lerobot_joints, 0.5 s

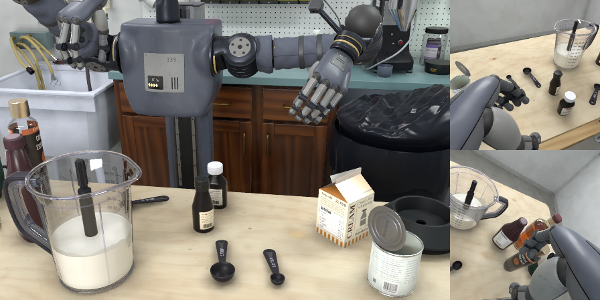R joints 131 11 -93 81 -89 102 -91, 525 -10 308, 0 0 -100, 92 -40 0, 47, tips 16 17 124, 24 78 125, 6 80 125, -10 40 66, -21 40 59. L joints 40 95 -19 101 120 -67 20, 462 406 209, -1 -56 -83, -100 0 0, 51, tips 16 -17 124, 21 -80 125, 4 -85 125, -12 -84 122, -27 -87 109. Torso joints 644. Camera 1344 435 498, -89 -19 -41, -20 98 -2
{"right_j1.pos": 130.6, "right_j2.pos": 11.0, "right_j3.pos": -93.3, "right_j4.pos": 81.5, "right_j5.pos": -88.5, "right_j6.pos": 101.8, "right_j7.pos": -91.0, "right_grip.pos": 49, "right_thumb_x.pos": 15.5, "right_thumb_y.pos": 17.1, "right_thumb_z.pos": 124.0, "right_index_x.pos": 23.5, "right_index_y.pos": 78.1, "right_index_z.pos": 125.4, "right_middle_x.pos": 6.2, "right_middle_y.pos": 79.9, "right_middle_z.pos": 125.0, "right_ring_x.pos": -10.1, "right_ring_y.pos": 40.3, "right_ring_z.pos": 65.6, "right_little_x.pos": -21.4, "right_little_y.pos": 39.5, "right_little_z.pos": 59.0, "left_j1.pos": 39.9, "left_j2.pos": 95.3, "left_j3.pos": -19.1, "left_j4.pos": 100.5, "left_j5.pos": 120.4, "left_j6.pos": -66.5, "left_j7.pos": 20.0, "left_grip.pos": 53, "left_thumb_x.pos": 15.6, "left_thumb_y.pos": -17.2, "left_thumb_z.pos": 123.9, "left_index_x.pos": 21.0, "left_index_y.pos": -80.3, "left_index_z.pos": 125.2, "left_middle_x.pos": 4.1, "left_middle_y.pos": -85.3, "left_middle_z.pos": 124.9, "left_ring_x.pos": -12.4, "left_ring_y.pos": -84.1, "left_ring_z.pos": 121.6, "left_little_x.pos": -27.5, "left_little_y.pos": -86.5, "left_little_z.pos": 109.4, "t1.pos": 644.3}

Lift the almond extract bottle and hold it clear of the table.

{"right_j1.pos": 130.7, "right_j2.pos": 9.0, "right_j3.pos": -94.0, "right_j4.pos": 79.4, "right_j5.pos": -88.3, "right_j6.pos": 103.4, "right_j7.pos": -88.0, "right_grip.pos": 54, "right_thumb_x.pos": 14.6, "right_thumb_y.pos": 13.6, "right_thumb_z.pos": 124.0, "right_index_x.pos": 23.5, "right_index_y.pos": 80.6, "right_index_z.pos": 125.4, "right_middle_x.pos": 6.2, "right_middle_y.pos": 80.2, "right_middle_z.pos": 125.4, "right_ring_x.pos": -10.1, "right_ring_y.pos": 40.3, "right_ring_z.pos": 66.6, "right_little_x.pos": -21.1, "right_little_y.pos": 39.7, "right_little_z.pos": 59.0, "left_j1.pos": 35.3, "left_j2.pos": 88.4, "left_j3.pos": -32.1, "left_j4.pos": 99.8, "left_j5.pos": 135.7, "left_j6.pos": -47.1, "left_j7.pos": 12.3, "left_grip.pos": 61, "left_thumb_x.pos": 14.8, "left_thumb_y.pos": -10.4, "left_thumb_z.pos": 124.4, "left_index_x.pos": 21.0, "left_index_y.pos": -84.0, "left_index_z.pos": 125.1, "left_middle_x.pos": 4.1, "left_middle_y.pos": -84.3, "left_middle_z.pos": 124.8, "left_ring_x.pos": -12.5, "left_ring_y.pos": -83.8, "left_ring_z.pos": 121.6, "left_little_x.pos": -27.5, "left_little_y.pos": -86.6, "left_little_z.pos": 109.4, "t1.pos": 644.2}
